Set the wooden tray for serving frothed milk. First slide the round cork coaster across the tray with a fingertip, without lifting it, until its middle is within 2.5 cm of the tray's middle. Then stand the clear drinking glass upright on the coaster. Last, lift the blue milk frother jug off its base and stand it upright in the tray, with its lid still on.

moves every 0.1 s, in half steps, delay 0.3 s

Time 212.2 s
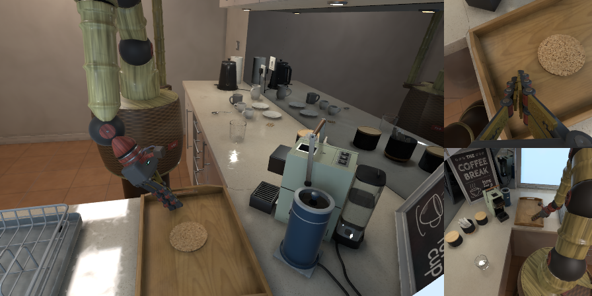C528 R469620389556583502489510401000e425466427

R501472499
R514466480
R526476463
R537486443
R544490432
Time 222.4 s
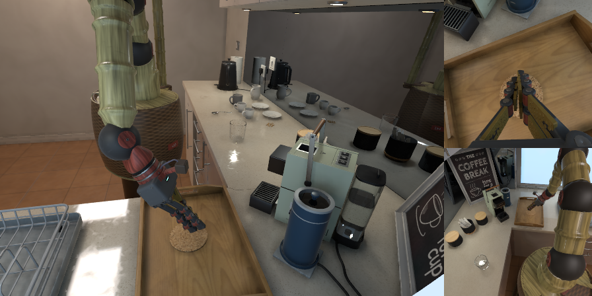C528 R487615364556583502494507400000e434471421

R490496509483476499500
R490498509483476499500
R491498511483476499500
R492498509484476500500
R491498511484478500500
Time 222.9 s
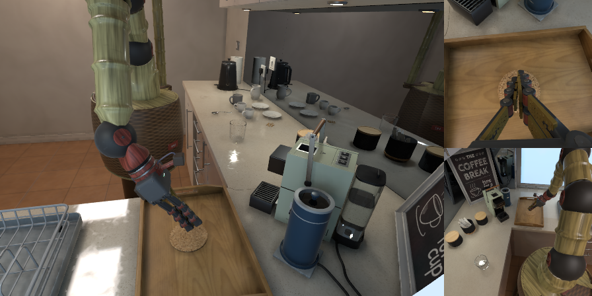C528 R484614366556583502518490402000e433470423

R491500508486480499500
R494506505492486499500
R498516504496492501500
R501522504497496500500
R504520504
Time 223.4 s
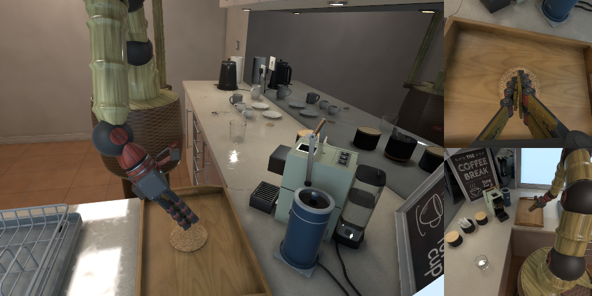C528 R482615367556583502535478409000e432470423

R501510504
hold
hold
R503502500
R507502496
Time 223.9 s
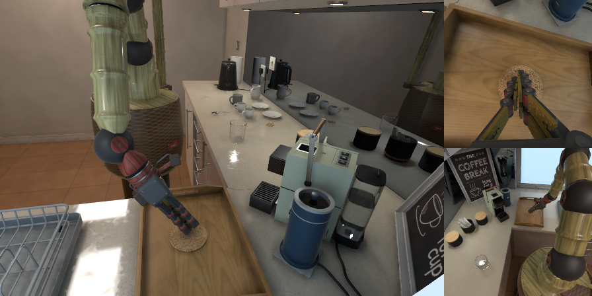C528 R482619368556583502539476411000e432474422

R510502494
R512502495
R512502495
R512502495
R510502496
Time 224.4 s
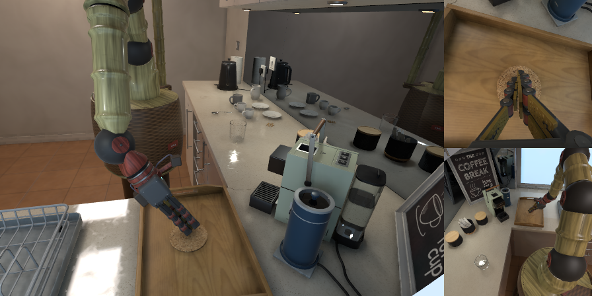C528 R483619366556583502538476411000e433474421

R510502496
hold
hold
hold
R501486504
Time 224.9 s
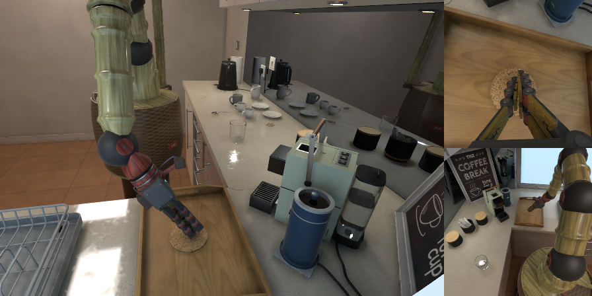C528 R486619364556583502539476411000e434475420

R501472504501502499500
R498468504506508500500
R493476507508514501500
R493486507513518499500
R494494508516522500500
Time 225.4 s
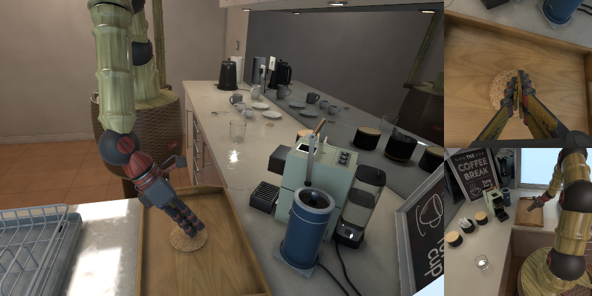C528 R486617364556583502538476411000e434473421

R494498508517524501500
R494496508517524501500
R494494508517524501500
R494496508516524500500
R494496508516524500500
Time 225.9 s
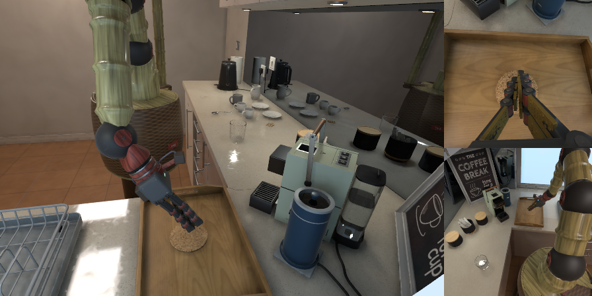C528 R485615365556583502522487403000e433471422

R494496508516524500500
R494496508514522501500
R495500507514520501500
R497506505508514501500
R500516506506508500500
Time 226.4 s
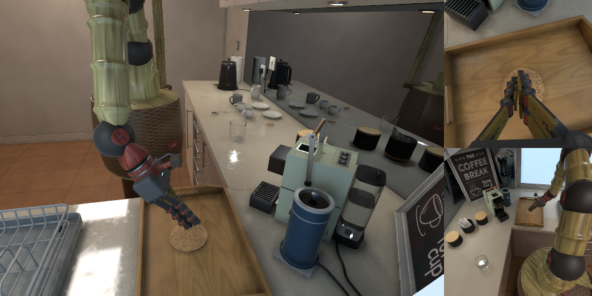C528 R483615367556583502498504400000e432469422

R501520504
R503520503
R501510501
hold
hold
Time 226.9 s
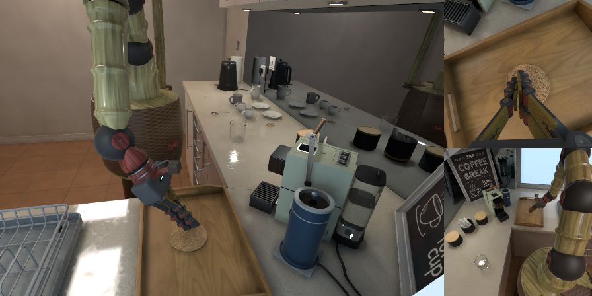C528 R483619368556583502489510401000e433472420

R503504500
R506502498
R509502495
R510502494
R510502496
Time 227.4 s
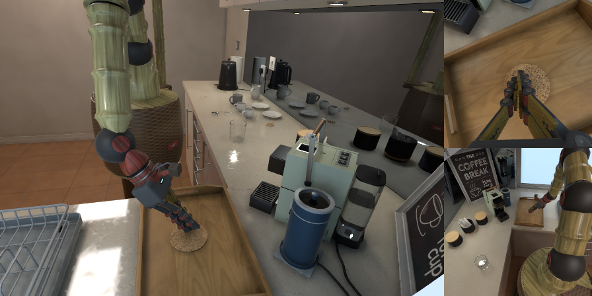C528 R483619367556583502489510401000e433473420

R509502498
R509502498
R509502495
R509502495
R507502496
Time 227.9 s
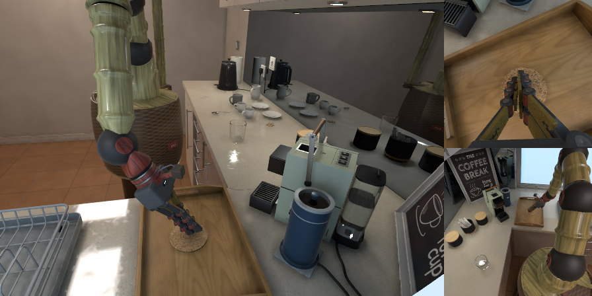C528 R485619365556583502489510401000e434474420

R504502499
hold
hold
R501486504
R501472504499498499500
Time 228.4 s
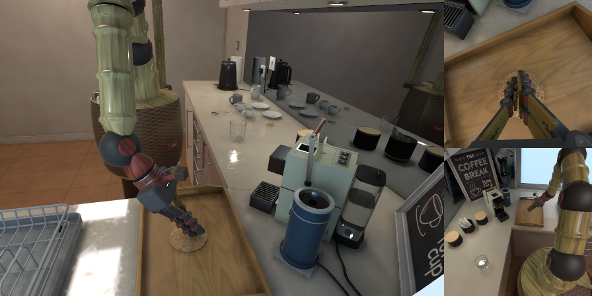C528 R487619363556583502489510401000e435474419

R498468504494492500500
R493478507489486499500
R490488509486482499500
R490494509486478499500
R490496509484476500500
